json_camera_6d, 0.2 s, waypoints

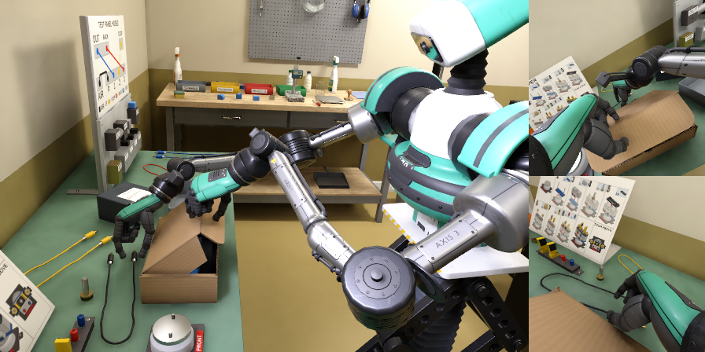R -299 174 877, -1 100 -4, -95 -2 -30, 13, tips 15 27 124, 15 68 125, 7 43 74, -10 40 66, -21 39 59. L -131 84 846, -20 81 55, 98 14 15, 22, tips 16 -22 124, 15 -73 125, 6 -44 68, -9 -41 61, -21 -40 55. Base. Camera 570, 6 -92 -38
{"right": {"position": [-0.299, 0.174, 0.877], "rotation": [0.300, -0.039, -0.953, -0.954, -0.023, -0.299], "gripper": 0.013, "thumb": [0.015, 0.027, 0.124], "index": [0.015, 0.068, 0.125], "middle": [0.007, 0.043, 0.074], "ring": [-0.010, 0.040, 0.066], "little": [-0.021, 0.039, 0.059]}, "left": {"position": [-0.131, 0.084, 0.846], "rotation": [-0.045, -0.567, 0.823, 0.979, 0.138, 0.148], "gripper": 0.022, "thumb": [0.016, -0.022, 0.124], "index": [0.015, -0.073, 0.125], "middle": [0.006, -0.044, 0.068], "ring": [-0.009, -0.041, 0.061], "little": [-0.021, -0.040, 0.055]}, "base": [0.000, 0.000, 0.000]}

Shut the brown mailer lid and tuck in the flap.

{"right": {"position": [-0.298, 0.174, 0.877], "rotation": [0.300, -0.040, -0.953, -0.954, -0.025, -0.299], "gripper": 0.017, "thumb": [0.016, 0.023, 0.124], "index": [0.015, 0.068, 0.125], "middle": [0.007, 0.043, 0.074], "ring": [-0.010, 0.040, 0.066], "little": [-0.021, 0.039, 0.059]}, "left": {"position": [-0.131, 0.089, 0.849], "rotation": [-0.039, -0.564, 0.825, 0.974, 0.163, 0.158], "gripper": 0.022, "thumb": [0.016, -0.021, 0.124], "index": [0.014, -0.073, 0.125], "middle": [0.006, -0.044, 0.069], "ring": [-0.010, -0.041, 0.062], "little": [-0.021, -0.040, 0.056]}, "base": [0.000, 0.000, 0.000]}
